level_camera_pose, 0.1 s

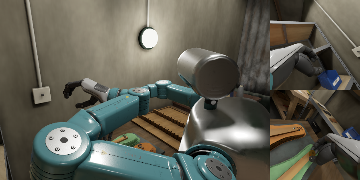R -137 541 829, 1 100 1, -49 1 -87, 15, tips 14 31 124, 24 62 125, 6 60 125. L -201 221 587, -79 55 27, 58 81 4, 31, tips 15 -24 124, 24 -70 125, 6 -70 125. Base. Camera 614, 0 30 95, 100 0 0
R466635457501600501451501413015t500500500i500500500m500500500 L450555397421555527558581504031t500500500i500500500m500500500 B500500500

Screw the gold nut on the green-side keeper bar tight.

R466635457500600500423500436001t504514496i498492497m500494498 L450555397421555527558581504032
